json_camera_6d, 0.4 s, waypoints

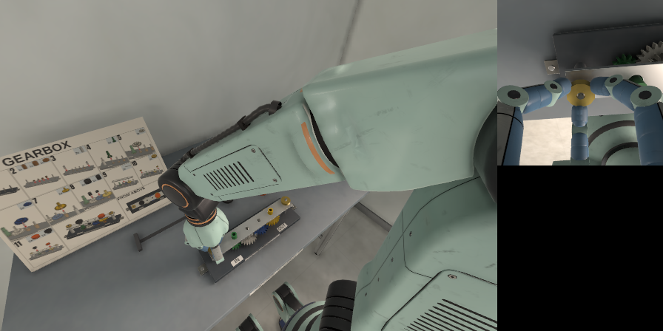R -90 206 480, 1 73 68, 100 -2 0, 24, tips 0 -19 146, 17 10 146, -18 10 146. Base. Camera 569, 0 -72 -69
{"arm": {"position": [-0.090, 0.206, 0.480], "rotation": [-0.013, -0.685, 0.729, 1.000, -0.019, 0.000], "gripper": 0.024, "thumb": [0.000, -0.019, 0.146], "index": [0.017, 0.010, 0.146], "middle": [-0.018, 0.010, 0.146]}, "base": [0.000, 0.000, 0.000]}

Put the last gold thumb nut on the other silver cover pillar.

{"arm": {"position": [-0.090, 0.206, 0.482], "rotation": [0.247, -0.669, 0.701, 0.969, 0.158, -0.191], "gripper": 0.038, "thumb": [0.000, -0.028, 0.147], "index": [0.024, 0.013, 0.146], "middle": [-0.025, 0.014, 0.146]}, "base": [0.000, 0.000, 0.000]}
